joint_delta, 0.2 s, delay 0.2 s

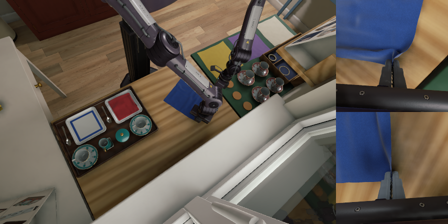R joints 67 -6 -120 25 -55 18 21, 570 -56 24, -3 9 -100, 94 33 0, 2. L joints 75 30 -125 74 -29 10 -22, 501 138 24, 4 -34 -94, -33 88 -34, 2. Torso joints 856. Base. Camera 627 -450 886, -20 30 -93, 63 77 12

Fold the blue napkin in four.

R495484489473501514498498 L498498500497503498498498 B500500500
